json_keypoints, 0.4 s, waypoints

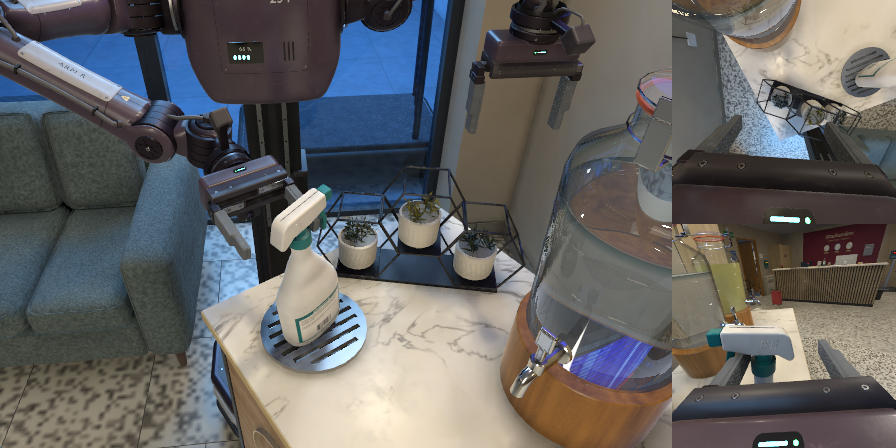R 573 11 248, 87 46 -18, 47 -88 1, 90. L 463 346 333, 0 0 -100, 0 -100 0, 110. Camera 1090 26 680, -77 9 -63, 11 99 0
{"right": {"points": [468.3, -44.8, 269.4, 546.8, 59.0, 247.7, 598.5, -37.5, 249.0]}, "left": {"points": [463.6, 345.9, 453.1, 463.2, 280.7, 333.2, 463.3, 410.7, 333.0]}}

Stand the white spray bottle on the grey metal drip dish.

{"right": {"points": [463.0, -42.5, 267.4, 541.4, 61.6, 246.7, 593.0, -35.0, 246.3]}, "left": {"points": [462.6, 346.1, 453.6, 462.5, 281.0, 333.7, 462.5, 411.0, 333.6]}}
